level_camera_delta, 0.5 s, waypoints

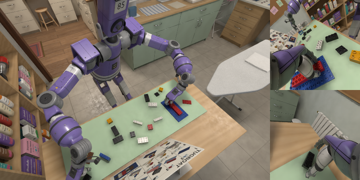R -292 800 55, 0 100 0, -48 0 -87, 88, tips 15 -5 125, 24 98 125, 6 98 125, -10 41 66. L 228 830 538, 0 100 -1, 82 0 57, 26, tips 16 -25 124, 24 -65 125, 7 -66 125, -10 -44 56. Base. Camera 1729, -3 79 62, 100 3 0

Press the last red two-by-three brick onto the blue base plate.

R500500500501499500499t500500500i500500500m500500500r500500500 L501519501501501500485t503469490i497516494m499513494r500501500 B500500500
